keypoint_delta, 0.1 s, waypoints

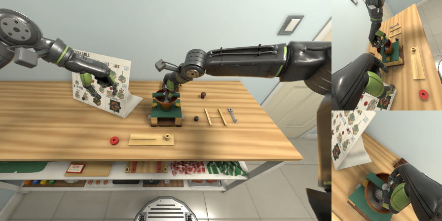R 2 337 432, -24 97 -5, -25 -1 97, 8, tips 18 30 107, 18 62 108, 6 44 64, -10 42 57, -22 41 52. L -210 253 327, 1 100 0, -90 0 -43, 22, tips 15 -21 125, 15 -73 126, 7 -43 74, -10 -40 66, -21 -39 59. Base. Head 0 46. Camera 497, 0 72 70, 100 0 0

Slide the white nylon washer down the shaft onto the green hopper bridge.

R500501500502501496500501504t500496501i500503500m500500500r500500500l500500500 L501500501494500496503500500t500500500i500499500m500500500r500500500l501500499 B500500500 E504499
